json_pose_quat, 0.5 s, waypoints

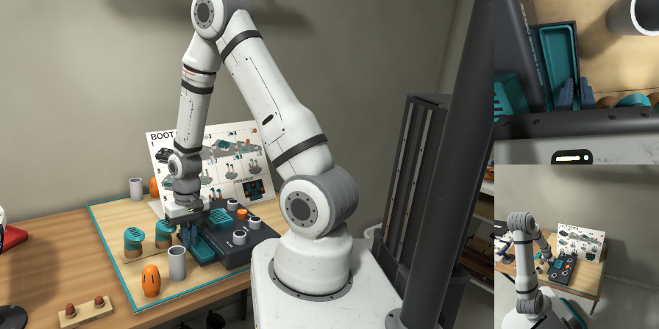R 326 -257 38, -3 5 -100, 87 49 0, 10. Base. Camera 228 565 574, -6 -94 -35, -100 5 3
{"arm": {"position": [0.326, -0.257, 0.038], "rotation": [0.027, -0.506, -0.862, -0.015], "gripper": 0.010}, "base": [0.000, 0.000, 0.000]}

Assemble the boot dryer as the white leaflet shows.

{"arm": {"position": [0.341, -0.344, 0.150], "rotation": [0.069, -0.382, -0.921, -0.029]}}
